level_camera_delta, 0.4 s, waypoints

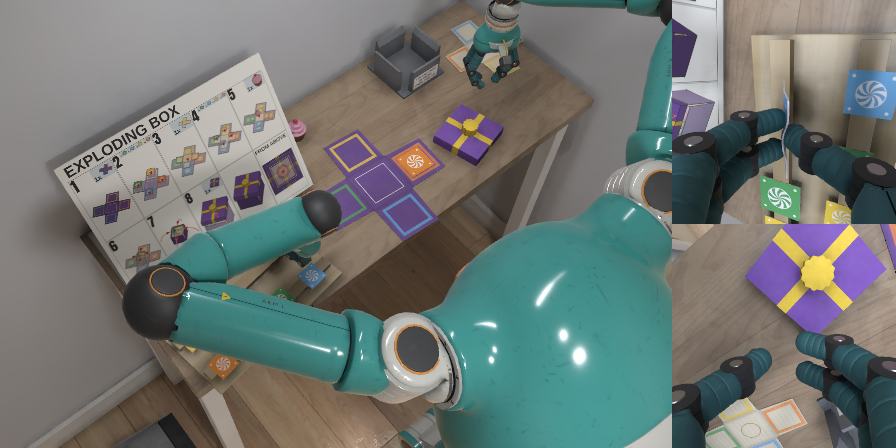R 309 1111 1035, 1 100 -1, -99 1 -15, 16, tips 0 -17 145, 12 16 146, -12 16 146. L -96 1147 654, -29 92 27, 65 40 -65, 0, tips 0 7 145, 12 -7 146, -12 -6 146. Base. Camera 2021, 0 85 52, 100 0 0

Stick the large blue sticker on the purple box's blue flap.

R500500500500500500501t500499500i500500500m500500500 L587504551502508501500t500492496i500506497m500506497 B500500500
